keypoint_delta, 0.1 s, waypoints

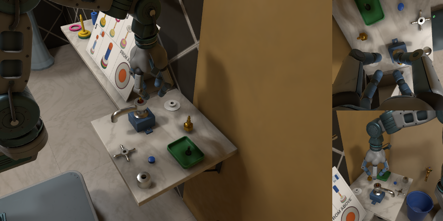R -37 545 663, 6 100 2, -85 4 52, 44, tips 0 -32 157, 31 0 157, 0 31 158, -31 0 158. Camera 705, 1 69 72, 100 -1 0

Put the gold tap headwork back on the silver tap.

R538500496486501491504499502t500500501i501500500m500500500r500500500
